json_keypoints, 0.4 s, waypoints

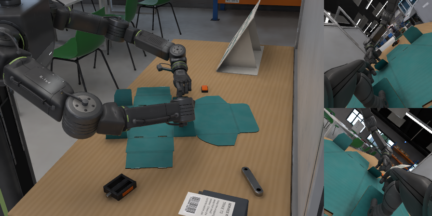R 581 -62 48, 4 43 -90, 8 90 43, 27, tips 13 12 90, 13 67 91, 5 37 63, -8 34 56, -18 33 50. L 579 67 49, 3 -43 -90, -8 90 -43, 28, tips 13 -12 90, 13 -67 91, 5 -37 63, -8 -34 56, -18 -33 50. Base. Camera 541 -1119 664, -2 88 -48, 100 0 -4
{"right": {"points": [576.2, -113.3, 156.9, 578.9, -83.5, 38.3, 582.8, -40.8, 58.6], "thumb": [13.2, 12.2, 90.1], "index": [13.0, 67.5, 91.4], "middle": [4.9, 37.0, 62.7], "ring": [-8.2, 33.7, 55.5], "little": [-17.8, 32.8, 50.1]}, "left": {"points": [576.2, 118.4, 157.4, 577.6, 88.0, 38.9, 581.3, 45.3, 59.5], "thumb": [13.5, -12.0, 90.2], "index": [13.0, -67.4, 91.2], "middle": [4.9, -36.9, 62.7], "ring": [-8.5, -33.9, 55.7], "little": [-18.2, -32.6, 50.4]}, "base": [0.0, 0.0, 0.000]}

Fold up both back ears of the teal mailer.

{"right": {"points": [574.1, -90.5, 123.1, 577.2, -62.9, 3.7, 581.6, -17.7, 24.8], "thumb": [14.1, 9.8, 90.6], "index": [13.2, 67.4, 90.8], "middle": [4.9, 37.0, 62.8], "ring": [-8.3, 33.2, 55.4], "little": [-18.0, 32.8, 49.7]}, "left": {"points": [573.7, 96.1, 124.0, 575.8, 67.4, 4.8, 579.6, 22.5, 26.1], "thumb": [13.3, -9.3, 90.8], "index": [13.3, -66.8, 91.1], "middle": [5.2, -36.9, 61.9], "ring": [-8.5, -33.9, 56.0], "little": [-17.1, -32.7, 50.1]}, "base": [-0.1, 0.1, 0.000]}
